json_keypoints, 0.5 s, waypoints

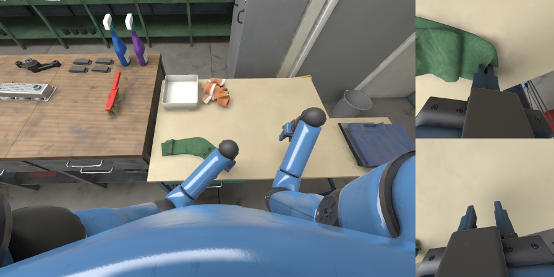R 454 -406 902, 17 -3 -98, -19 -98 0, 35. L 361 -88 814, 5 4 -100, -72 -69 -7, 4. Base. Camera 94 -4 1596, 48 -3 -88, -6 -100 0
{"right": {"points": [433.2, -401.8, 1019.7, 459.0, -378.5, 901.6, 448.3, -432.5, 901.5]}, "left": {"points": [355.0, -93.6, 933.6, 352.0, -96.8, 813.1, 369.5, -79.8, 814.7]}, "base": [0.0, 0.0, 0.000]}

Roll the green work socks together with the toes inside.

{"right": {"points": [433.9, -401.9, 1019.4, 459.6, -378.6, 901.3, 448.9, -432.6, 901.1]}, "left": {"points": [369.6, -81.0, 952.2, 357.8, -92.2, 832.6, 376.2, -74.1, 831.9]}, "base": [0.1, 0.0, 0.000]}
